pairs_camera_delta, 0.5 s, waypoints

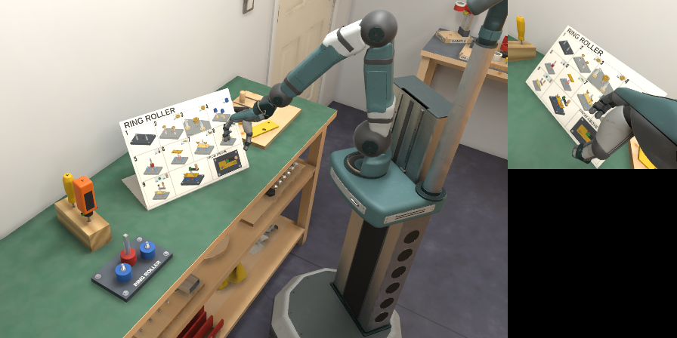R -59 -90 1652, -21 87 45, -80 -41 43, 64, tips 15 7 124, 21 86 126, 4 87 125. Base. Camera 1133, 7 -78 -62

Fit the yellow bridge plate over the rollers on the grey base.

position x=+88 y=-72 z=+136 rotation rx=+4.1 ry=+14.6 rz=+5.5 grip=+1 thumb thumb_x=+0 thumb_y=+0 thumb_z=+0 index index_x=+0 index_y=+0 index_z=+0 middle middle_x=+0 middle_y=+0 middle_z=+0
